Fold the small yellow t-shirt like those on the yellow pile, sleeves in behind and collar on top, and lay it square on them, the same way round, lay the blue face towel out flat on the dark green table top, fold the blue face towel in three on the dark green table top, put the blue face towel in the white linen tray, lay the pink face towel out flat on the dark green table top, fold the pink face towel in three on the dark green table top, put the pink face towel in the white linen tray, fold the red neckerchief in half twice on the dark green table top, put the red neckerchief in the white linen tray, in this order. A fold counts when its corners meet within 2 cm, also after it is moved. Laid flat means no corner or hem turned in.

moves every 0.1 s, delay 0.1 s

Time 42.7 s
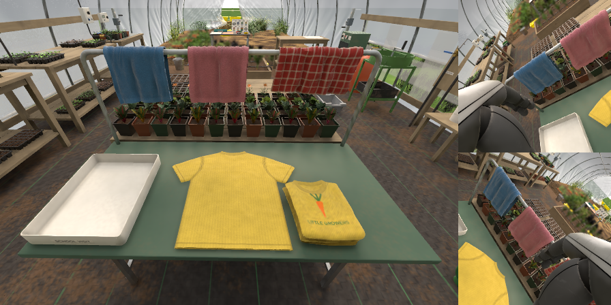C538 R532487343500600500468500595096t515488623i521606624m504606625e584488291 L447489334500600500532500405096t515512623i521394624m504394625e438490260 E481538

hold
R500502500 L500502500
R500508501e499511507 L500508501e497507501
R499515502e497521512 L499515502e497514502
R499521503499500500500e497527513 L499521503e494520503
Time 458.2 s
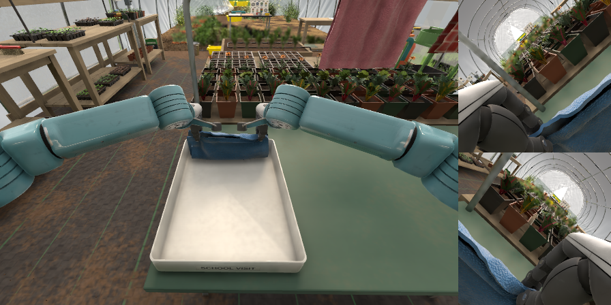C540 R527586369500596527499473596003t516533625i521549625m507552625e589550294 L479586369500596527501527404002t516467625i522450625m509450626e417548294 E500540

R500518480505500500500 L499518480505500500500
R500519480505500500500 L499519481505500501500
R501520481505500500500 L500519481505500500500
R501519482505500500500e508511494 L500519481505500500500
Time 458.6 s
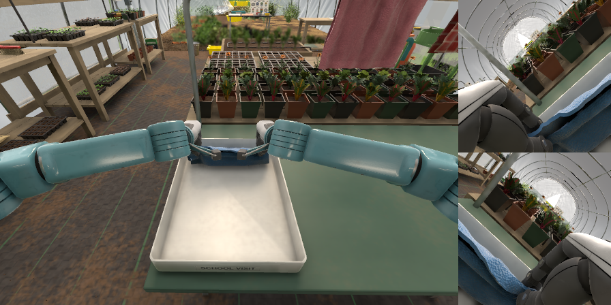C540 R527593361499594534500466594002t516533625i521549625m507552626e594556291 L479594361500594534500534406002t516467625i522450626m509450626e412554291 E500540

R501519481506500499500 L500519481506500500500
R500519481506500499500 L500519481506500500500e495512494
R500518482505500500500 L500518482505500500500
R500516484505500500500 L500516484505500500500
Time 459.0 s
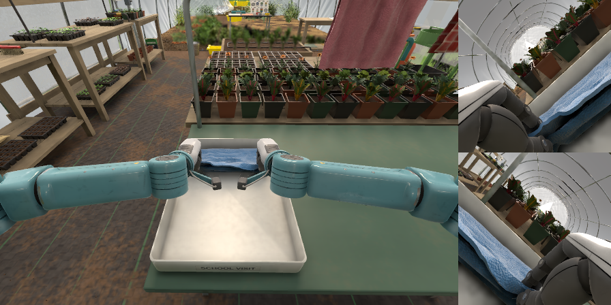C540 R527602353500591542499458591002t516533625i522549625m507552626e597562288 L479602353500591542501542409002t516466625i522450626m509450627e409561288 E500540

R500512487504500500500 L500512487504500500500
R500508491503500500500 L500508491503500501500
R500504495 L500504495
hold
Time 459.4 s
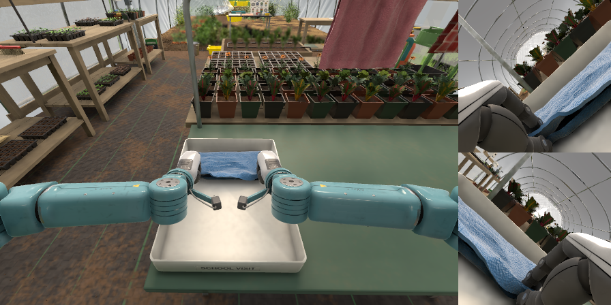C540 R527606348500588547499453588002t516533625i522549625m507552626e599567286 L479606348499588547501547412002t516466625i522450626m509449627e408565287 E500540

hold
hold
Rt503531487i497480490m498490494 Lt503466485i497520490m496511493
R501500500t501517494i499495497m498499497 L500500499499501499500t501482493i499505497m496501497
R501498498498500500500t499500499i500512501m498510499 L500498498498501499500t500501499i499489500m498488499
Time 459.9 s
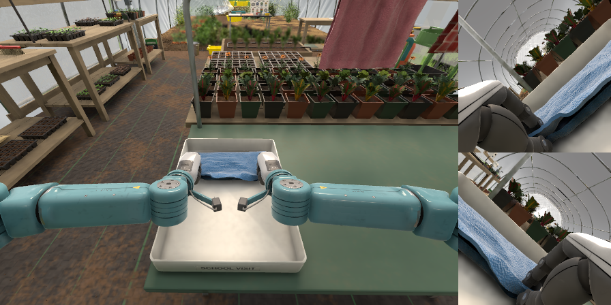C540 R527606348500588547499453588003t516533625i522550625m507553626e599567286 L479606348500588547500547412002t516466625i522450626m505449626e409566286 E500540

R500495497496500500500t499493500i499516501m498512500 L500495497496500500500t500508500i499484500m501487500
R500491497493501500500t499491500i499519500m498513500 L500491497494499500500t499510499i499484499m500485499
R500489495491501500500i500511498 L500488496491500500500i500489499m500491499
R500486494490500500500t500497500i500503499m499503500e501484505 L500486494489500500500t500503500i500497500m500496500
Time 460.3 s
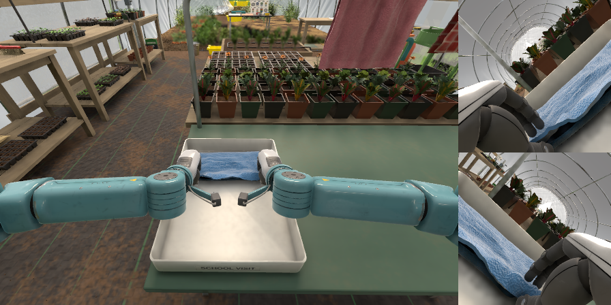C540 R527604347500592540500460592025t515527624i521568626m504566625e599565286 L479604346500591540501540409024t515473624i521433625m504434625e408564287 E500540

R500485493489500500500i500498500 L500484493489500500500
R500485493489500500500m500499500 L500485492490500500500t500499500m500501500e500484504
R499486493490499500500t500501500 L500487493490500500500t500499500e500484504
R500489495492499500500 L500490495492500500500
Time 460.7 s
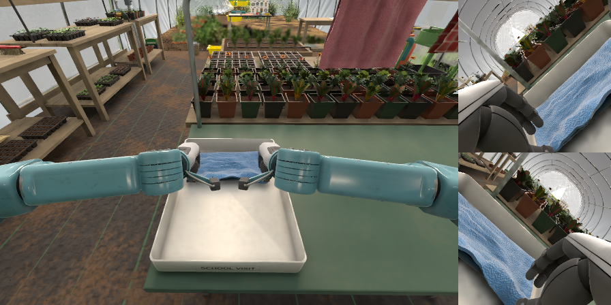C540 R527598343500597525500475597027t515526624i521568626m504568625e599559288 L479597343500597526501526403027t515474624i521432625m504432625e408558288 E500540

R500493497495500500500 L500493497495500500500
R500496498 L500496498497500500500
R500499499499500500500
R500500500
